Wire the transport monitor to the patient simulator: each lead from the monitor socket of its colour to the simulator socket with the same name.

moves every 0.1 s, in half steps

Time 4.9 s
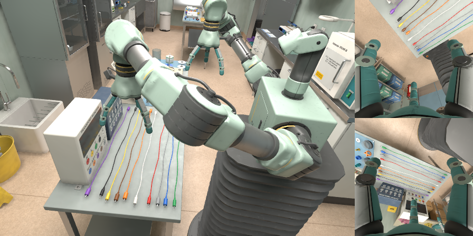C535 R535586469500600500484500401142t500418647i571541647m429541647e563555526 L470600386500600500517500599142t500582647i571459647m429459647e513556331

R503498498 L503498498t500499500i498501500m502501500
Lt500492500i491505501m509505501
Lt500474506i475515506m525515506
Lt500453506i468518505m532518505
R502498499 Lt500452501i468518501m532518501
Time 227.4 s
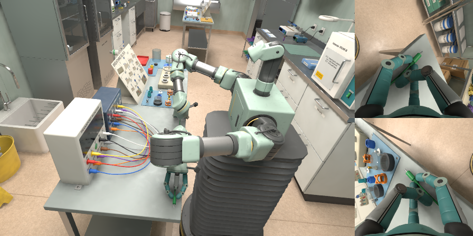C535 R519688524508572569492570429021t500528603i512506646m487506646e512607541 L511688380496572431496431428021t500472603i512495646m487494646e501608362

Ri505508504m498509503 Li492501499m509500499
Ri506510504m498510503 Li482507490m519507491
hold
Li485504491m514503492
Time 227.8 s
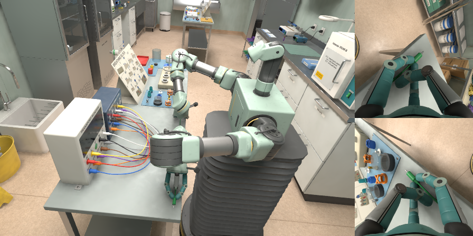C535 R519688524508572569492570429022t500528602i512506647m487507646e512607541 L511689379496572431496431428015t500471603i509498645m491497645e501609362

Li486500493m513501494
hold
hold
hold
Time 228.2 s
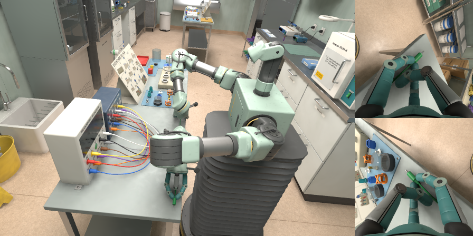C535 R519688524508572569492570429022t500528603i512507647m487507647e512607541 L511689379496572431496431428015t500471603i508498645m491497645e501609362

hold
hold
Ri492495498m509495498
Ri481490488m520489488
R501504502498500501500i482490488m518490489
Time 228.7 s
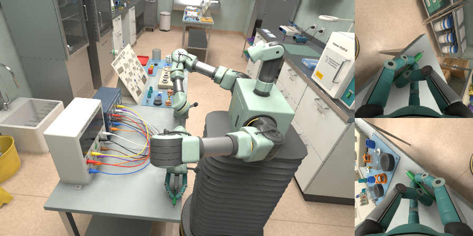C535 R519688523508572569492570429016t500528602i509503646m491503646e512607541 L511689379496572431496431428015t500471603i508498645m491497645e501609362

Ri485495491m515495491
Ri486500493m513499493
Ri487500494
hold
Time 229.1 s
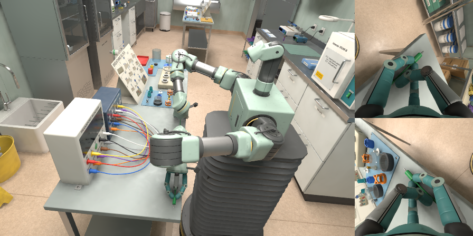C535 R519689524507572569492569428015t500528603i509501644m491501644e512607541 L511688380496572431496431428015t500472603i508498645m491496646e501609362

hold
hold
R498474497 L497474504
R492448493500498500500 L492448507
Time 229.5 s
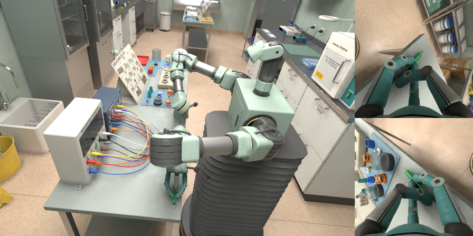C535 R519687523507572569492569428015t500528602i509501644m491501644e512607541 L510687380496572431496431428016t500471603i508498645m491496646e501608362

R483412489500496500500 L482414512500504500500
R473394488500492500500 L474396515500508500500
R457380487500486500500 L458382519500514500500
R439378488500476500500 L443378520500522500500
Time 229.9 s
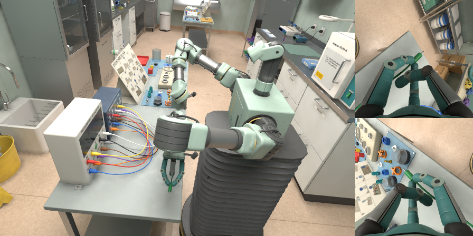C535 R513669521503572569496569428015t500528603i509501644m491501644e516592541 L505669383493572431492431428015t500471603i508498645m491496646e504594362

R425390489500464500500 L428390526500534500500
R417406486500452500500 L419406531500546500500
R421436489500442500500 L423436534500556500500
R429458491502438499500 L430458534500560500500
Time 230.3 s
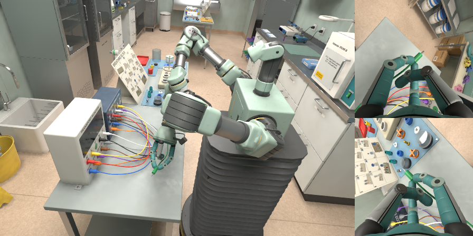C535 R498654519484573567517569429015t500528602i509501644m491501644e523576538 L490654388475573436472431433015t500471603i508498645m491496646e511577365

R437478494500438500500 L439480534500560500500
R443488495500438500500 L443488534500560500500
R444492494500438500500 L446494534501560502500e509492491
R444496494501438502500 L446494534501560502500
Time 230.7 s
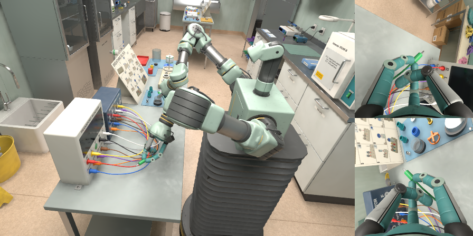C535 R486652518461573556543568441015t500528602i509501644m491501644e527573542 L479652395453573449450431447016t500471603i508498645m491496646e513574364

R441498492499438503500 L443498538503560501500
R437502489498438501500 L438502541502560499500
R430506486500438500500 L432508547502560499500
R425510484500438500500 L428512551500558500500
